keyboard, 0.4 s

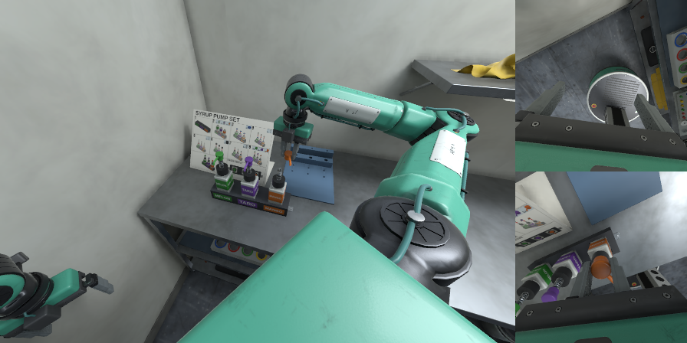R 108 373 467, 0 100 0, 86 0 -51, 28. L -423 516 65, 0 100 0, 77 0 64, 110. Base. Head -40 44. Camera 636, 0 70 72, 100 0 0

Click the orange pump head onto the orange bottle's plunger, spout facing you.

R> a29 r3 s30 e13 x10
